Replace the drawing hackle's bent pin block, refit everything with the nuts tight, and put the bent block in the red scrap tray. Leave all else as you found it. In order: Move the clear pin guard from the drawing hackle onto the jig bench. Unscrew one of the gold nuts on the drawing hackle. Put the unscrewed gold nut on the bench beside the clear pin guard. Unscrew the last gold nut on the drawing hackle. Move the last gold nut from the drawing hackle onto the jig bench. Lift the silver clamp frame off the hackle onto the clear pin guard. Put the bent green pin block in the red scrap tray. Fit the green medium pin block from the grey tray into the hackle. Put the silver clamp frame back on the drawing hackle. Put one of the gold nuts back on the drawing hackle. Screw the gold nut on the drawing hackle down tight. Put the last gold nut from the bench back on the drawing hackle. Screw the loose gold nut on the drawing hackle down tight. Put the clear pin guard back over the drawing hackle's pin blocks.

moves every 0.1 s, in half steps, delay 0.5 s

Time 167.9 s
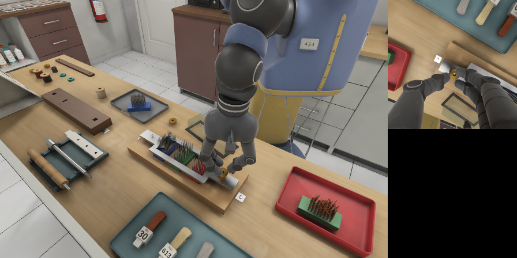C542 R520605335500600500400500492009t500484677i515515678m485516678e490462428

R502516501500542500500e449554490
R504514499501572498500i500501501e459546490
R504514499501586498500i500502502e468540488
R504514499503592499500m500502502e470540489
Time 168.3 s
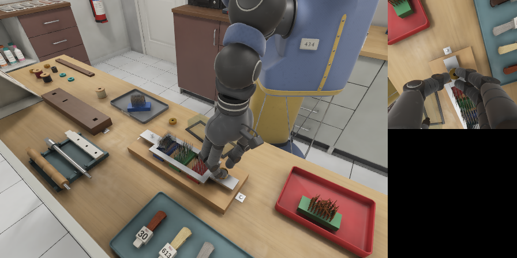C542 R520606336500600500416500446009t500484677i515515678m485515678e492460428

R503514497501598498500i500503502e469540491
R501514498501600498500i500504503m500502503e467540492
R501514498501598498500i500505503m500502503e469540492
R501514498501598498500i500506503e471540493
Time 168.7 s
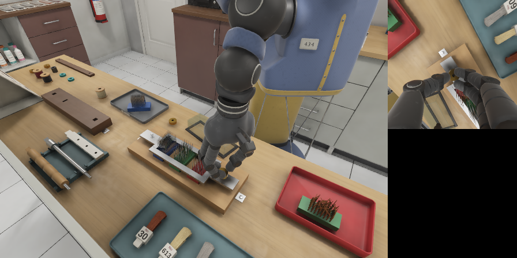C542 R519606335499600499401499488007t500484677i515513676m485514676e484467427

R499514497500600500500i500506503e468540494
R496516499498598499500i500507503m500503503
R496516499498594499500e477528499
R496516501498590499500i500507503e486520498
